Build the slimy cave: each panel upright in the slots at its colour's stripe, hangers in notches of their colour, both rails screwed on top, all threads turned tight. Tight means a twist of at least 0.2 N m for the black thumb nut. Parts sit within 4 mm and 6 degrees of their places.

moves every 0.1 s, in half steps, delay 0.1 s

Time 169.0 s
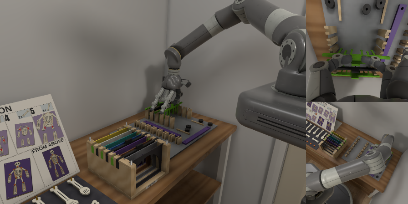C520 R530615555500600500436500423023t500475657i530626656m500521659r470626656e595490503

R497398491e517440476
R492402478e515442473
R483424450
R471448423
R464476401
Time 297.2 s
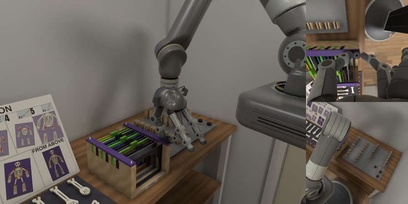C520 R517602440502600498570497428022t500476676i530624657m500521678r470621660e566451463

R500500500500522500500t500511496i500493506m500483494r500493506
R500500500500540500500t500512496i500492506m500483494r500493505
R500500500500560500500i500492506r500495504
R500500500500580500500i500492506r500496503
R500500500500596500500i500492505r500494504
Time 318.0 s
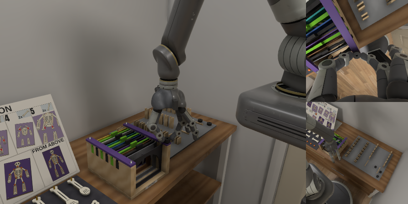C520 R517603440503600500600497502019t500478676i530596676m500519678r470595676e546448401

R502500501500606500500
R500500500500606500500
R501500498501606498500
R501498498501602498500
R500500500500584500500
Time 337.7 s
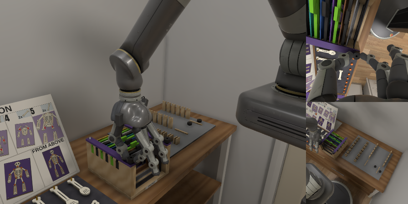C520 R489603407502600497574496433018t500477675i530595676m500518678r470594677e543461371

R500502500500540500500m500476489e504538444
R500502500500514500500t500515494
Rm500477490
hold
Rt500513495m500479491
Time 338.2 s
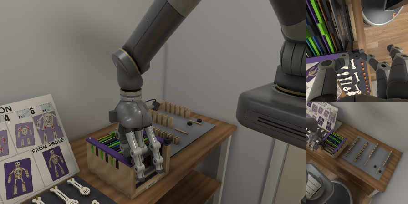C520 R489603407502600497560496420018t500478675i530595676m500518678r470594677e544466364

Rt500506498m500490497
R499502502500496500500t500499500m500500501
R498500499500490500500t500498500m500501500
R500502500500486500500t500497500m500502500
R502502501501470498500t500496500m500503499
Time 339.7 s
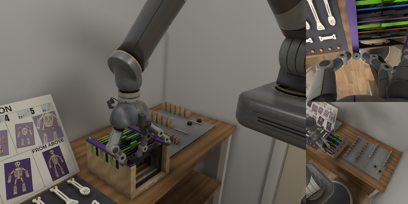C520 R488603407501600503553497585033t500471676i530625656m500526678r470624657e543455385

R500498500500392500500
R500500500500392500500
R500500500500394500500
R502500501500394500500
R500498500500394500500
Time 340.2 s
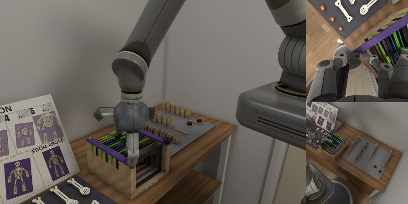C520 R488603407498600503454496589033t500471676i530625657m500526678r470624657e543451397

R500500500500394500500
R500500500500394500500
R500500500500392500500
R500498500500392500500
R500498500498394499500
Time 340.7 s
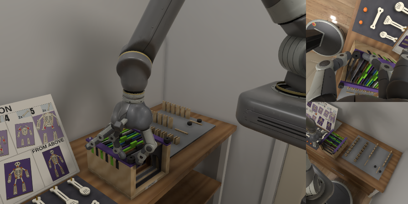C520 R488603407496600501401496516033t500471676i530625657m500526678r470624657e543450411

R499500502498394499500
R501500503500394500500
R502500501500394500500
R501500498500392500500
R500500500500392500500
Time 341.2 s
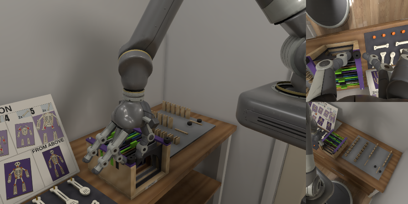C520 R488602407498600497444496417033t500471676i530625657m500526678r470624657e542451425

R502500501501394498500
R500500500500394500500
R500500500500392500500
R499500502500392500500
R502500501500394500500
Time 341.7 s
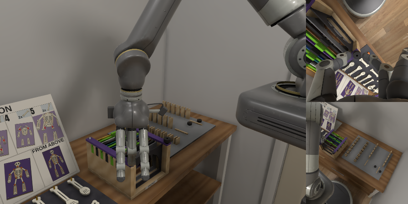C520 R488602407501600497533497406033t500471676i530625657m500526678r470624657e541455437

R502500501500394500500
R500500500500408500500
R500500500500432500500
R500500500500460500500
hold
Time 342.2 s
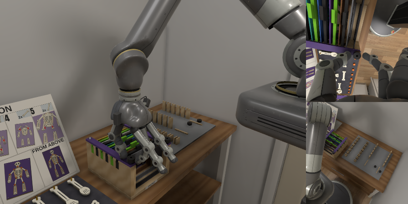C520 R488602407503600498588497453033t500471676i530625657m500526678r470624657e541459444

R500500500500498500500
hold
Rt500502500m500498500
R501500498500502500500t500506500m500495500
hold
R501498498500504500500t500506500m500495500
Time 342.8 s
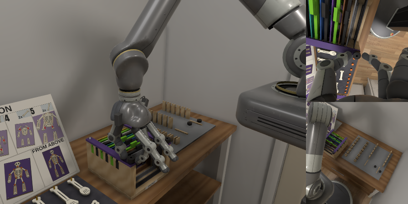C520 R488603407503600498588497453025t500475676i530625657m500523678r470624657e541459444

R500498500500506500500t500502500m500495500
R502500501500506500500t500503499m500496499
R502500501500508500500t500507497i500497503m500490496r500497503
R500500500500514500500t500512495i500493506m500484493r500494505
R500500500500520500500t500512495i500491508m500484493r500493506
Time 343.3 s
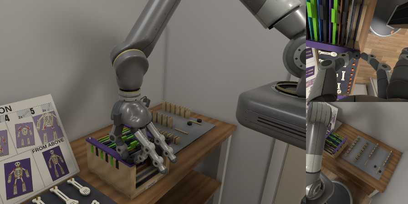C520 R488603407503600498583497444021t500477676i530621661m500520678r470621660e541458443

R500500500500534500500t500513496i500492507m500483494r500492506
R502498501500552500500t500512496i500492506r500492506
R502498501500574500500i500492506r500492506
R501500498501594498500i500494504r500492505
R500498500500604500500i500494504r500492505
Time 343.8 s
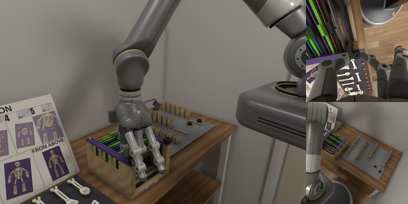C520 R488603407502600497540496408020t500477676i530610669m500520678r470611668e541456438

R500498500500606500500i500497502r500492505e505480453
R500498500500606500500i500497502r500492505
R500500500500606500500r500492504
R500498500502606501500r500492504
R500498500502606501500
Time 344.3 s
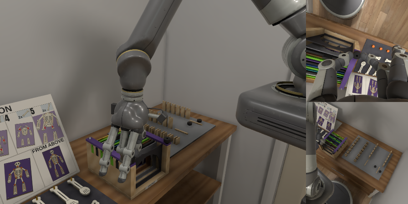C520 R488603407498600498435497424020t500477676i530606672m500520678r470598675e542451426

R500500500500608500500
R500498500500608500500
R499498502500606500500
R500500500500606500500
R499498502500606500500
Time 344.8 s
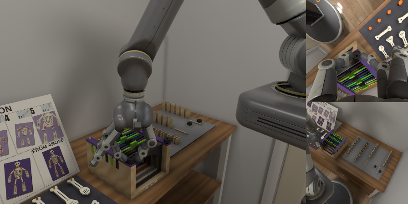C520 R488603407497600500400497506020t500477676i530606672m500520678r470596676e543450413

R499498502502606501500
R500500500502606501500
R499500502500606500500
R499498502500606500500
R499498502500606500500
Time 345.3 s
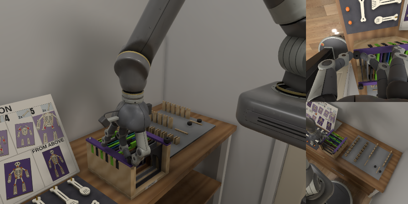C520 R488603407499600503463497593020t500477676i530606672m500520678r470596676e543451400

R502500501500606500500
R502500501500604500500
R502500501503606499500
R502500501503606499500
R502500501500606500500
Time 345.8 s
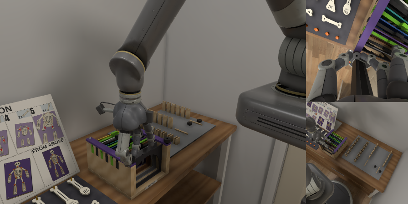C520 R488603407502600503551496586020t500477676i530606672m500520678r470596676e543454387

R502500501500606500500
R502498501500604500500
R502500501502604501500
R500500500502606501500
R500498500500606500500
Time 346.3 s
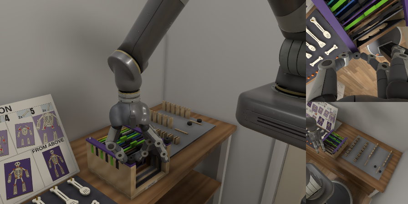C520 R488603407504600500600496502020t500477676i530606672m500520678r470596676e543459375

R500498500500606500500
R500500500500606500500
R501500498500590500500
R500498500500568500500e504524463
R500498500500540500500
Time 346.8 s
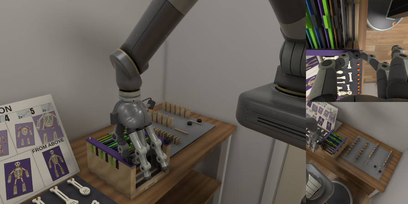C520 R488603407502600497562496421020t500477676i530606672m500520678r470596676e544466364

R500500500500514500500
R502500501500502500500
hold
hold
hold
R500498500500498500500t500508498m500489496r500499500
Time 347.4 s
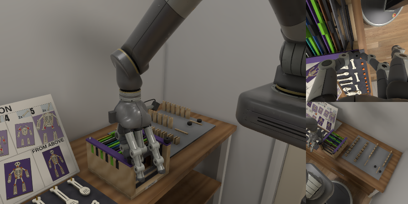C520 R488603407502600497559496420020t500477676i530606672m500520678r470596676e544467363

R501498498500494500500t500502499m500497499r500499500
R501498498500490500500t500499500m500501500r500501500
R500500500500486500500t500498500m500502500r500501500
R500500500500466500500t500497500m500503500
R500500500500442500500t500496500m500504500
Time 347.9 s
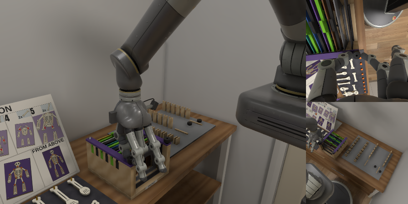C520 R488603407503600498571496430025t500474676i530606672m500522678r470596676e543466364

R501500503500418500500
R502498501500402500500i500506496m500503500r500509495
R500498500500394500500i500510493r500517490
R500500500500392500500i500510493r500520488
R499500502500392500500i500509493r500516489
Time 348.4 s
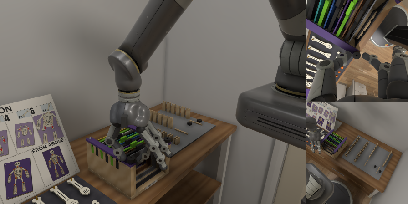C520 R488603407504600500600496504032t500471676i530612668m500526678r470607670e543459375

R499500502500394500500i500508494r500513490
R500498500498394499500r500509493
R502498501498394499500i500508493r500506495
R501500503500392500500i500505495
R500500500500392500500
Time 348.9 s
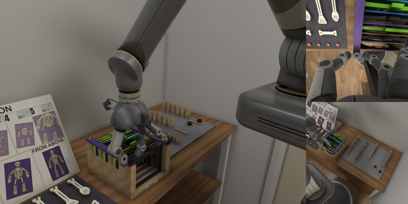C520 R488603407502600503548496588032t500471676i530622659m500526678r470624658e543454387

R501500498500392500500r500504497
R500498500500394500500r500503497
R501500503498394499500r500504496
R500500500498394499500
R500500500500394500500r500501499
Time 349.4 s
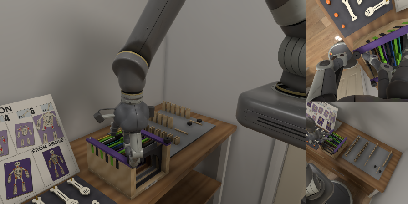C520 R488603407498600503449496586032t500471676i530624657m500526678r470624657e543450400

R500500500500392500500
R500500500498392499500
R501498503498394499500
R502498501500394500500
R501500498500392500500
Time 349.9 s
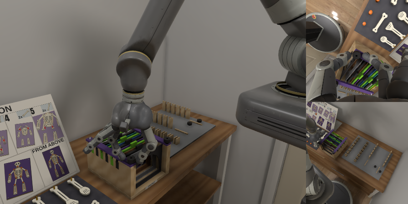C520 R488603407497600500400497500032t500471676i530624657m500526678r470625657e543450414

R500500500500394500500
R499500502498394499500
R500500500499392497500
R500500500500392500500
R500500500500394500500
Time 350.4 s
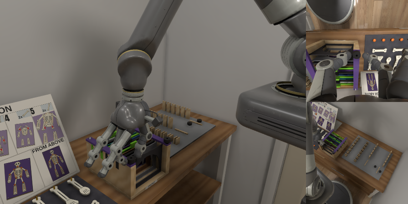C520 R488603407499600497449497414032t500471676i530624657m500526678r470625657e542452428

R502500501500394500500
R502502501500392500500e496514537
R500500500500392500500
R500500500498394499500
R500500500498398499500
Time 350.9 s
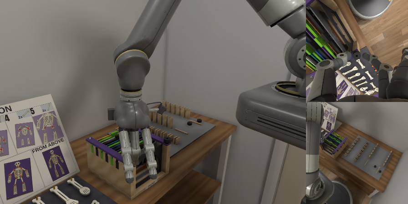C520 R488603407502600497547497412032t500471676i530624657m500526678r470625657e541456439

R502500501500416500500
R500500500502438501500
R501500498500468500500
hold
R501500503500500500500
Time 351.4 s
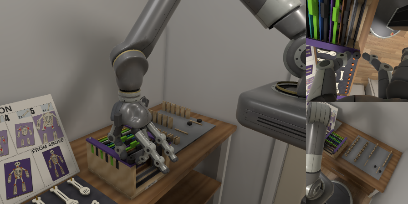C520 R488603407503600498588496453032t500471676i530624657m500526678r470625657e540459443

hold
R500500500t500505500m500495500
Rt500506500
R500500500500502500500m500495500
R500500500500504500500t500506500m500495500
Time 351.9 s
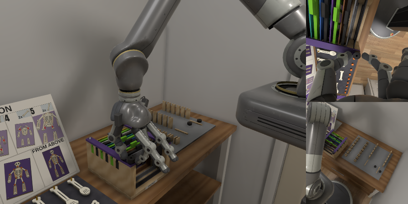C520 R488603407503600498588497452024t500475676i530624657m500522678r470625657e540459443

R500500500500506500500t500503499i500500501m500497499r500499501
R500500500500506500500t500506498i500497503m500492497r500496504
R502500501500508500500t500510496i500493506m500485494r500493506
R502498501500514500500t500511495i500493506m500483493r500493506
R500498500500524500500t500512496i500492506m500483494r500492506
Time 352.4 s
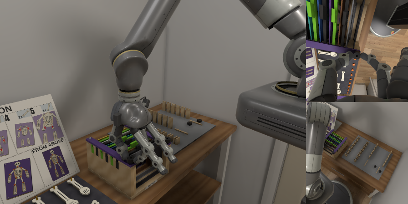C520 R488603407503600498585497447019t500477676i530620660m500520678r470620661e541458443

R500498500500540500500t500512496i500492506r500492506
R500498500500558500500i500492506r500492506
R501498498500580500500i500492505r500492505
R500498500502598501500i500492505r500492505
R500498500502606501500i500492505r500492505
